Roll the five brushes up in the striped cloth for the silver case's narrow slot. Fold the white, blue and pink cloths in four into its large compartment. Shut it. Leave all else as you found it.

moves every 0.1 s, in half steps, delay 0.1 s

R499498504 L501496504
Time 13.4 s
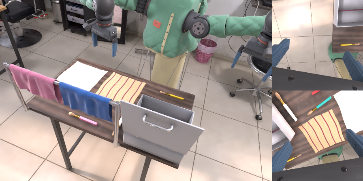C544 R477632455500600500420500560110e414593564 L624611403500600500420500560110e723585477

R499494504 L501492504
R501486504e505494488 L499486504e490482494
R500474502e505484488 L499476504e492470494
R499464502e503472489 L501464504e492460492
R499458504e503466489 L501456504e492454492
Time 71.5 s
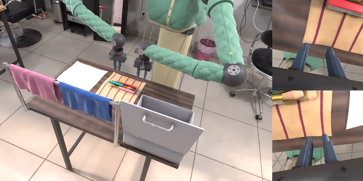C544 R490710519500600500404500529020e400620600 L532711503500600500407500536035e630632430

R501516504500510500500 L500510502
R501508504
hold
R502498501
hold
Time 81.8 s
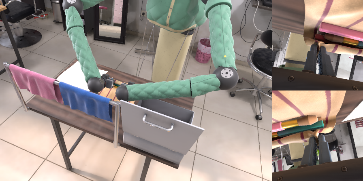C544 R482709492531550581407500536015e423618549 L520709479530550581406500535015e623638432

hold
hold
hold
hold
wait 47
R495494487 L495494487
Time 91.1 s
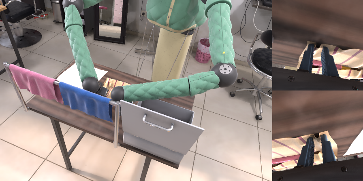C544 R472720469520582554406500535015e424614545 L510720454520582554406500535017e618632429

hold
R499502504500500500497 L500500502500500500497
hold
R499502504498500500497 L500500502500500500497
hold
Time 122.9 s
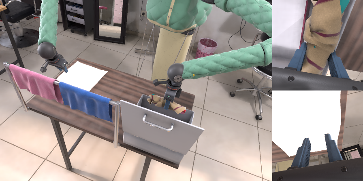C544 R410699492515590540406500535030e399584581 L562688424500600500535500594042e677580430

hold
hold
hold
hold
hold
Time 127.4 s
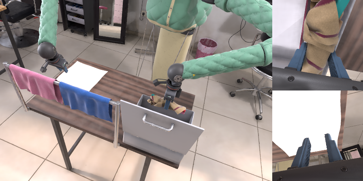C544 R410699492515590540406500535030e399584581 L562688424500600500535500594042e677580430

hold
hold
hold
hold
hold
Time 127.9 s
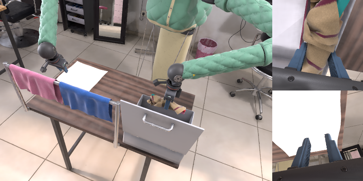C544 R410699492515590540406500535030e399584581 L562688424500600500535500594042e677580430

hold
hold
hold
hold
hold
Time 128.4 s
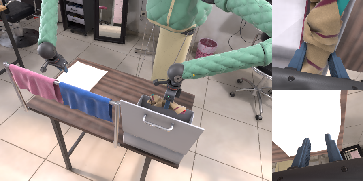C544 R410699492515590540406500535030e399584581 L562688424500600500535500594042e677580430

hold
hold
hold
hold
hold
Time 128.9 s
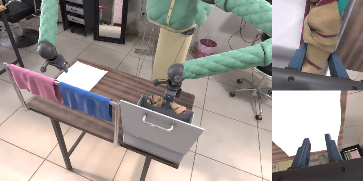C544 R410699492515590540406500535030e399584581 L562688424500600500535500594042e677580430

hold
hold
hold
hold
hold
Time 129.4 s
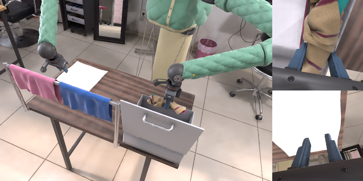C544 R410699492515590540406500535030e399584581 L562688424500600500535500594042e677580430

hold
hold
hold
hold
hold
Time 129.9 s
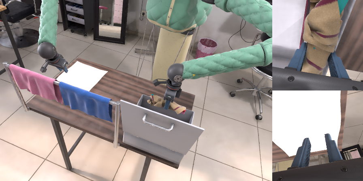C544 R410699492515590540406500535030e399584581 L562688424500600500535500594042e677580430

hold
hold
hold
hold
hold
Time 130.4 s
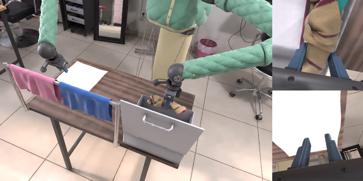C544 R410699492515590540406500535030e399584581 L562688424500600500535500594042e677580430

hold
hold
hold
hold
hold
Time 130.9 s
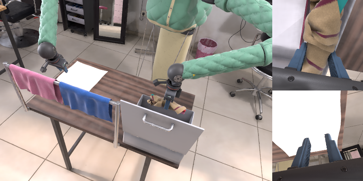C544 R410699492515590540406500535030e399584581 L562688424500600500535500594042e677580430

hold
hold
hold
hold
hold
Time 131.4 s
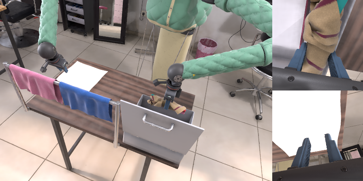C544 R410699492515590540406500535030e399584581 L562688424500600500535500594042e677580430

hold
hold
L489492513500500500508
L477490524
L468488535
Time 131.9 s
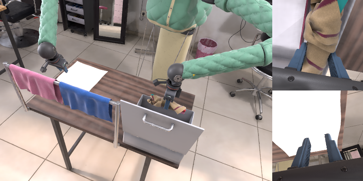C544 R410699492515590540406500535030e399584581 L561688425500600500535500594042e676580430

L459486543e447498478
L451486552e436496477
L443488560e426500476
L440494565e419506475
L435498570500500500508e411508475
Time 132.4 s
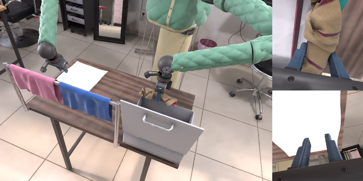C544 R410699492515590540406500535030e399584581 L549686436500600500535500594043e665579425

L434498575500500500497e405510477
Re506516484 L432500575e400514480
Re508504482 L432502573e403518484
L433502571500500500497e400514486
L459502548
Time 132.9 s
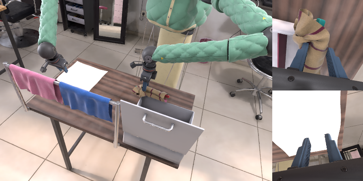C544 R410699492515590540406500535030e399584581 L534686452500600500535500594037e642581420

L486498518500500502497
L503496503500500502500
L506498500500500500497
hold
L500498500500500500497
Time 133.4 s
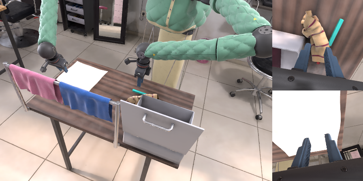C544 R410699493515590540406500535030e399584581 L526687460500600500535500594028e635581419

R500498502 L500498502
L500498502500500500497
hold
L502496501500500500497
hold
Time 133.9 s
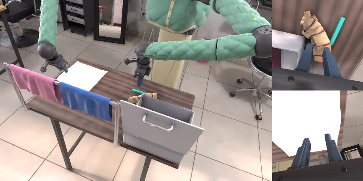C544 R410699493515590540406501535030e399584581 L526687460500600500535500594022e635582419

L502498501500500500497
L500498502
L500498502500500500497
hold
L500498502500500500497
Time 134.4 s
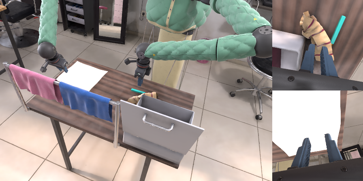C544 R410699493515590540406500535030e399584581 L526687460500600500535500594013e635582419

hold
L502496501498500500497
hold
L500498502500500500497
hold
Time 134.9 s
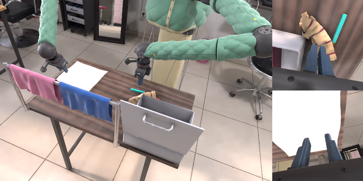C544 R410699493515590540406500535030e399584581 L526686460500600499535500594005e635581419

hold
hold
hold
hold
hold
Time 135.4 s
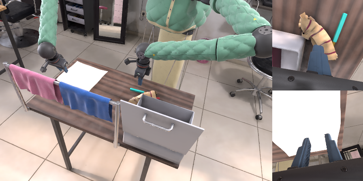C544 R410699493515590540406500535030e399584581 L526687460500600500535500594000e635582419

hold
hold
hold
hold
hold
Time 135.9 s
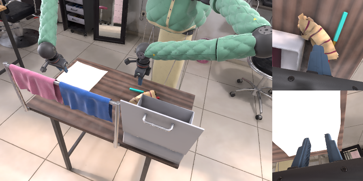C544 R410699493515590540406500535030e399584581 L526687460500600500535500594000e635582419

hold
hold
hold
hold
hold
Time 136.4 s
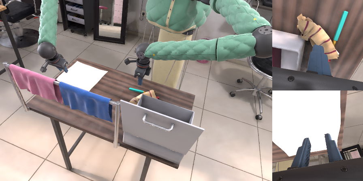C544 R410699493515590540406500535030e399584581 L526687460500600500535500594000e635582419

hold
hold
hold
hold
hold
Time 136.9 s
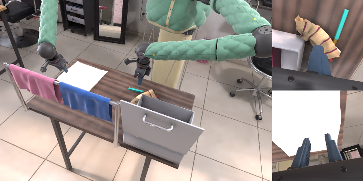C544 R410699493515590540406500535030e399584581 L526687460500600500535500594000e635582419

hold
hold
hold
hold
hold
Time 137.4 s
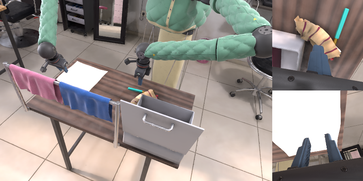C544 R410699493515590540406500535030e399584581 L526687460500600500535500594000e635582419

hold
hold
hold
hold
hold
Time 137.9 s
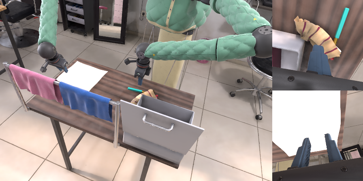C544 R410699493515590540406500535030e399584581 L526687460500600500535500594000e635582419

hold
hold
hold
hold
hold
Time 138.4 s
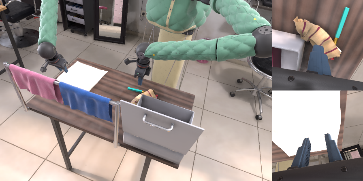C544 R410699493515590540406500535030e399584581 L526687460500600500535500594000e635582419

hold
hold
hold
L526488497500500500540e519494501
L551478491500500500540e547486505
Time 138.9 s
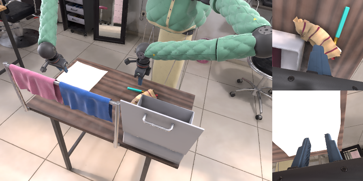C544 R410699493515590540406500535030e399584581 L526687460500600500535500594000e635582419

Re508510482 L575470487500500500540e577482509
L587468486500500500540
L594462482500500500540
L592462481500500500540
Re506514484 L590464481500500500532e599486531
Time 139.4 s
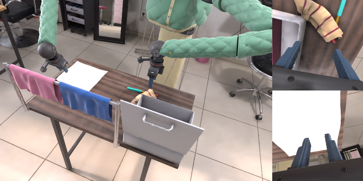C544 R410699493515591540406500535030e399583581 L545679456500600500535500594078e657577423

L582466483e591486532
L565472489
L546480494
L522488496
hold
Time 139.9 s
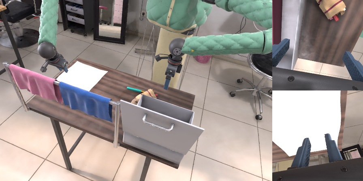C544 R410699493515590540406500535030e399584581 L564672452499600500535500594110e682575432

L499498502
hold
hold
hold
L501494504
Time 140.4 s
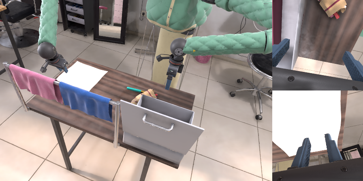C544 R410699492515590540406500535030e399584581 L565672452500600500535500594110e683575433

L500494506
L497496505
hold
hold
hold
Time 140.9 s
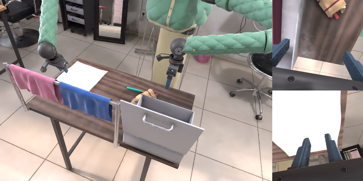C544 R410699492515590540406500535030e399584581 L565672452500600500535500594110e683575433

hold
hold
hold
hold
hold
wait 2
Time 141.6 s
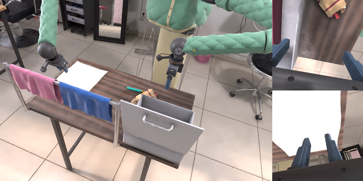C544 R410699492515590540406500535030e399584581 L565672452500600500535500594110e683575433

hold
hold
hold
hold
hold
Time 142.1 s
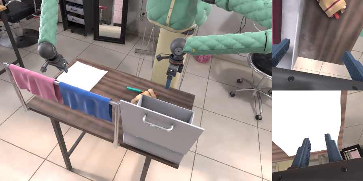C544 R410699492515590540406500535030e399584581 L565672452500600500535500594110e683575433

hold
hold
hold
hold
hold
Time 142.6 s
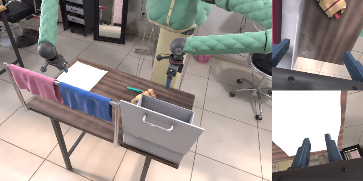C544 R410699492515590540406500535030e399584581 L565672452500600500535500594110e683575433

hold
hold
hold
hold
hold
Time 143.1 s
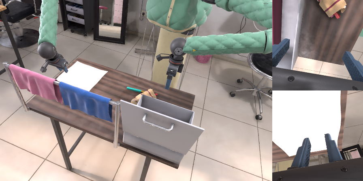C544 R410699492515590540406500535030e399584581 L565672452500600500535500594110e683575433

R509496502498494499510
R518494499495490497500
R529492499493484498500
R537490499491480498500e505498486
R545490497489476497500e505496486
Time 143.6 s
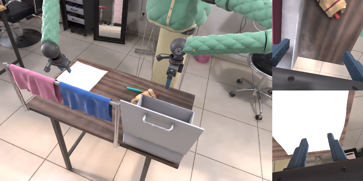C544 R415698492513592538404503526040e399583581 L565672452500600500535500594110e683575433

R550488495488474495500
R559488495486470493500
R564488494486466493500
R568488493486466493500e505504486
R570490492484466494500e505500486
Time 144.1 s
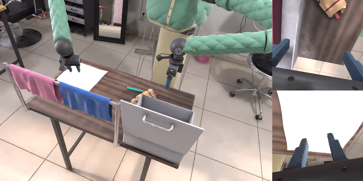C544 R430696490509595530400509499040e399581582 L565672452500600500535500594110e682574432

R571490494484466494500e505502486
R573492496486466493500e506508484
R575494495486466493500e507508480
R577496495486466493500
R578498497486464495500
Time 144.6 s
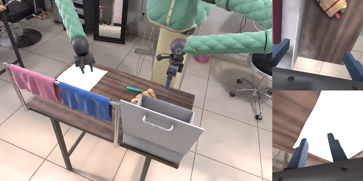C544 R449694488506598519407512466040e399580580 L565672452500600500535500594110e682575432

R577496495489464497500
R578498497489464499500e518504456
R582498498490464501500
R582496500490464501500
R584498499492464500500
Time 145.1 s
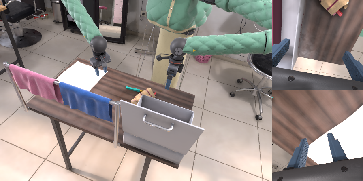C544 R470694486503599511423509436040e402580572 L565672452500600500535500594110e683575433

R586498499492464500500
R590498498489464499500e531508443
R588496496489464499500
R587496494492466500500
R581502494494474500500
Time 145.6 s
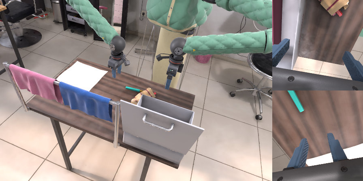C544 R494694485501600503449502414040e409580560 L565672452500600500535500594110e682574432

R574504491496482499500
R568514493498486499500e538520445
R563520494498490500500
R554522494500492500500
R546518494500494500500
